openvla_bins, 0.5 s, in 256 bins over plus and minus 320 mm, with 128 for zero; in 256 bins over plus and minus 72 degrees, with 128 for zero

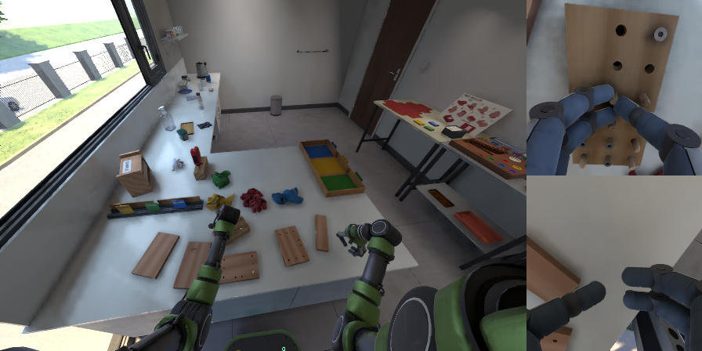R 393 337 815, 1 75 67, 66 49 -57, 14, tips 0 -16 130, 12 15 130, -12 14 130. L -179 277 909, 0 71 71, -56 -59 58, 0, tips 0 8 145, 12 -9 147, -12 -5 145. Base. Head -6 43. Camera 1710, 0 -73 -69

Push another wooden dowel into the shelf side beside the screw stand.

128 128 128 128 128 128 28 128 128 128 128 128 128 128 128 128 128 123 123 128 128 128 0 128 128 128 128 129 128 128 128 128 128 128 128 128 128
